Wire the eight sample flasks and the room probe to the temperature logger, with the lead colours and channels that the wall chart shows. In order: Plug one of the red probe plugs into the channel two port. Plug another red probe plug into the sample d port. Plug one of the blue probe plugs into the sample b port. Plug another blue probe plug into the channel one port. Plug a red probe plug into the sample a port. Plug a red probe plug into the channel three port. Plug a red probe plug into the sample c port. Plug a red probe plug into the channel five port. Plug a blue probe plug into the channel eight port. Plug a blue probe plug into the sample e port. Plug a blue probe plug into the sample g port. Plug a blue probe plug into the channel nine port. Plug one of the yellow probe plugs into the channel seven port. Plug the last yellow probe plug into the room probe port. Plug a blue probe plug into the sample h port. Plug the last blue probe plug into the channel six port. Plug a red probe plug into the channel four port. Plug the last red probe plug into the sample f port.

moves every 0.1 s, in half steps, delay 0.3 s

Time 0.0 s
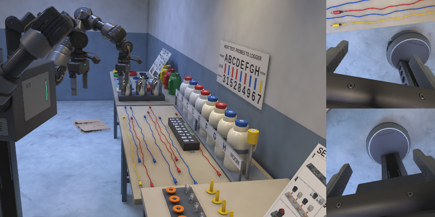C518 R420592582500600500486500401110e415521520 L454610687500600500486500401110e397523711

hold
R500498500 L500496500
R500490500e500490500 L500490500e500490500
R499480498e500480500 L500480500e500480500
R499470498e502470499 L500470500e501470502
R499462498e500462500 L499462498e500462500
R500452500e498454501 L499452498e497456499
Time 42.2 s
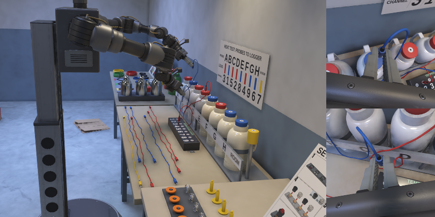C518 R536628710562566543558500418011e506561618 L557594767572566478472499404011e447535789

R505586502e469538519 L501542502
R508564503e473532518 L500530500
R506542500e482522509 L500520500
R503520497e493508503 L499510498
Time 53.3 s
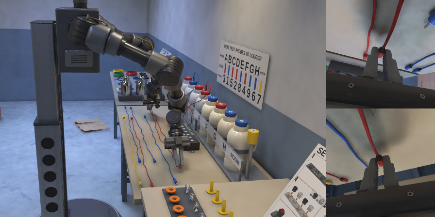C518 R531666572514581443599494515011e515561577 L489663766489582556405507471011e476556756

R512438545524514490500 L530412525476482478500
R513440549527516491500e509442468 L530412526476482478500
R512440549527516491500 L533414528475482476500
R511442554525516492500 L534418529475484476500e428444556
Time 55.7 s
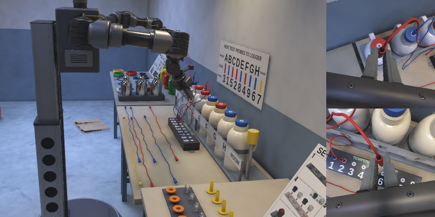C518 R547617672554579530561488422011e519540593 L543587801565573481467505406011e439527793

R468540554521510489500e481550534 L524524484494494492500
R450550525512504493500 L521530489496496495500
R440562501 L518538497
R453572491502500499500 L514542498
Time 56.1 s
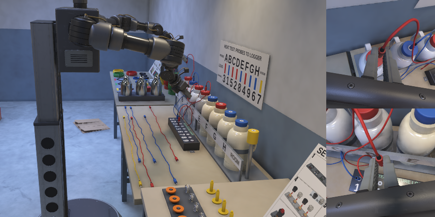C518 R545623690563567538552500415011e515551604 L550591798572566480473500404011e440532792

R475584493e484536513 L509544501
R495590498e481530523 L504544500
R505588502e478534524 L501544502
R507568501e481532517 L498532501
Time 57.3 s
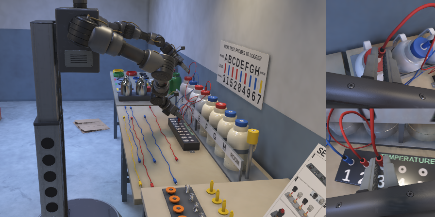C518 R537654690565565540552501414011e507567610 L553607798573566480474499403011e445542789

R500512500 L500508500
R500510500 L498510501
R500508500 L500510500
R500510500 L500510500
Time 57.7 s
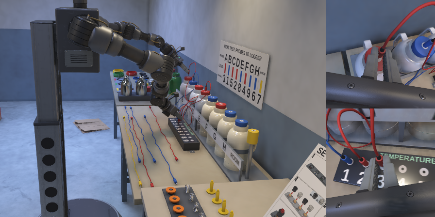C518 R537656690565565539551501414011e506568611 L553609798573565480474499403011e445543789

R500512500 L499510498
R500514500 L499512498
R497512499
L500508500
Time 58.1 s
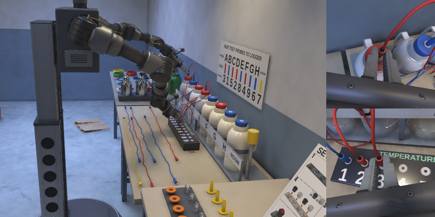C518 R537658690565565540551501414011e505570611 L553611798573565480474499403011e445544788

hold
hold
R500510500 L500516500
R500518500 L500526500
R500524500e490520496 L500532500
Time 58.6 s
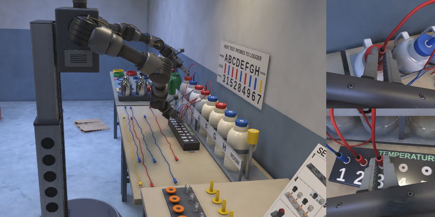C518 R537659690565565540551501414011e505571612 L553611798574564480474499403011e446545788

R500530500e489526494 L500534500
R500532500 L500538500
R500528500 L500536500
L500532500
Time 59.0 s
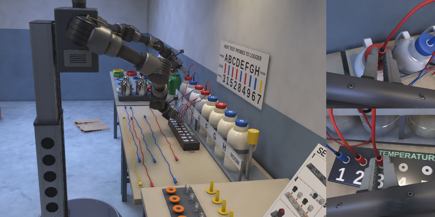C518 R537659690566563540551501414011e503573611 L553613798575563480474500403011e446547787

hold
R500518500 L500522500
R500508500 L500512500e505484502
R500504500 L500504500
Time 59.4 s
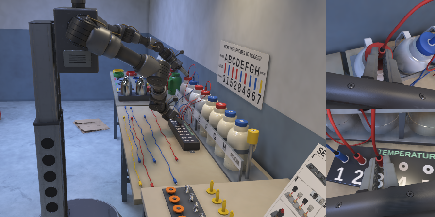C518 R537660690567562541551501414011e503574611 L553614798576562480474500403011e446548787

R500500500 L500500500
hold
R500502500
L500502500
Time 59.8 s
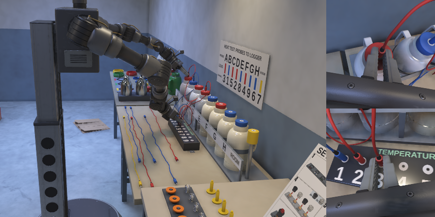C518 R537660690565565540551501414011e504573610 L553614798574564480474499403011e446545788

R500504500
hold
hold
hold
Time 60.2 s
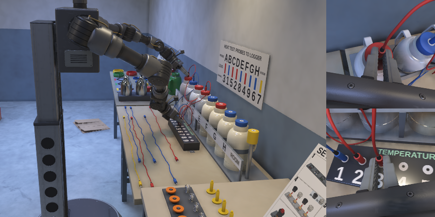C518 R537660690565565540551501414011e504573610 L553614798573565480474499403011e447545787

R500504500501500502511 L500502500501500502511
hold
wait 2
R499498498 L498496501
R491490495 L492492501
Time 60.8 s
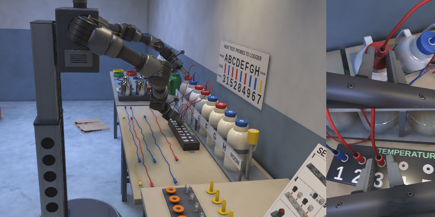C518 R537661690564565540551502414022e503574610 L553614798573565480474499403022e447545787

R482480488 L484484502
R468466479 L471472508
R453452470e524476464 L460462512
R444444464e523478460 L451458512
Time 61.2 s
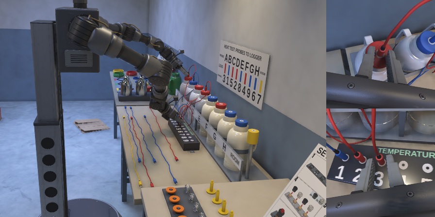C518 R535659689564565540552502414022e505572608 L551613798573565480474499403022e445544789

R443444461498498501500e519486456 L451458512
R445450451494492502500 L454468510502504504500
R449456439491486504500 L461476505505506507500
R454464424486478503500 L467490498510508509500
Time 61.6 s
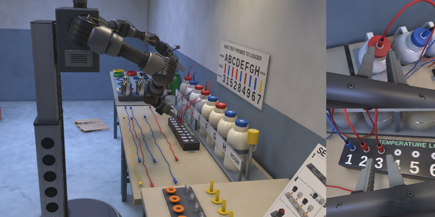C518 R524648682564566540552502415022e509568600 L542604801573565480474500403022e433538795

R457472412483472507520e521470420 L471500497513510512521
R459476406480470508500e521460424 L472508494515512515500
R463478405478470509500e516454433 L469512493516512517500
R467482403475470508500 L467516492518512517500
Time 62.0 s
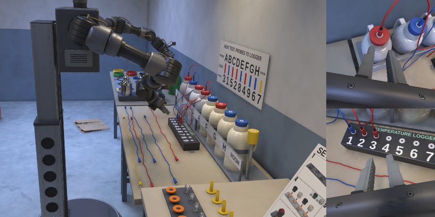C518 R513640667555571543564496424022e514565584 L534601802568571481469504405022e429534797

R472484406475472508500 L463520494518514518500
R477488406473472509500 L462526492521516520500
R482492408471474510500e510442457 L461530490522516521500
R490496411471476510500 L461536488522516521500
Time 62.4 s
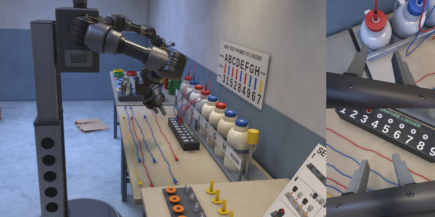C518 R506635647542581541580489440042e516555570 L527605800557581485459512410043e429531797

R496500415470478510500 L459540489524518522500
R500506422469480508500 L459542491524518522500
R507508428471480508500 L459544491524516522500
R512512435471482510500 L459548491525516524500
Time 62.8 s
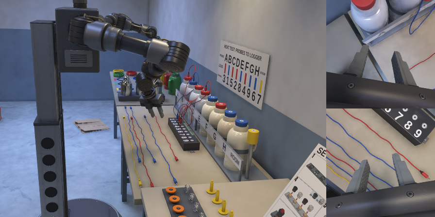C518 R503634628530591530590485458042e517545560 L519612798542590493446519418043e431530796

R517516441469484508500e507472506 L461550490525518524500e532500489
R520520449469486508500e507478523 L463552489524518522500e535502486
R522522454471488508500e505488524 L464554491524518522500
R523526460471488508500 L465554493525518524500
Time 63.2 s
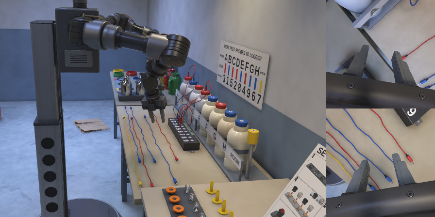C518 R505636614521597514595483475042e518539557 L510622796526596506432523430043e436530794

R526528463468488507500 L465554493525516524500
R528532467468488507500 L467554492524516522500
R529534471468486507500 L469556493524518522500
R531536474468486507500 L472558494524518522500
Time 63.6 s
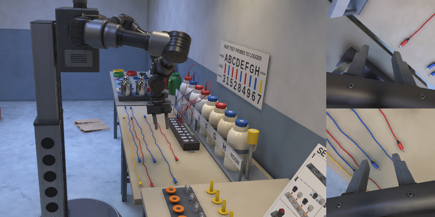C518 R511642606515599494598484487042e519538564 L502634794511597521420522444043e445533790

R530538479468488507500 L474556495524516522500e546548464
R531542481466488505500 L472558494524518522500
R528542484466486505500 L474556495524518522500
R528540489466486505500 L478554498524516522500
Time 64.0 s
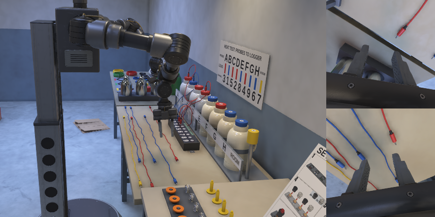C518 R517650600511595472599488500042e520542576 L496646793500593538411517458043e454541783

R528542489466486505500 L481552497524516521500
R527542491467486503500 L484548498523514519500
R523538493468488502500 L484544498520514518500e523566450
R516528498477490501500 L488532498514510514500e510550466
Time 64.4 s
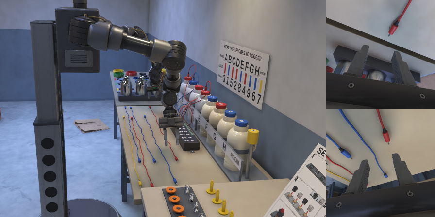C518 R523659597511586450599495512042e516553594 L491658793491584554404508472043e464552773

R508518499485492500500 L491520499509506507500
R504508498 L497508499
R502502499 L499502498501502502500
hold
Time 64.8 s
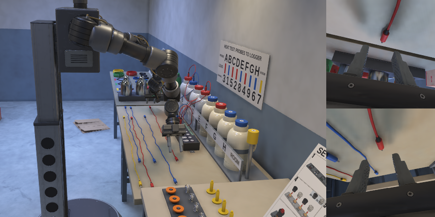C518 R527665596513576436598500520042e510563607 L489665793488576564402501480043e467562765

L500500500500500500500
R500500500500500500474 L500500500500498500473
R500506500 L498506501
R502512499 L498512501
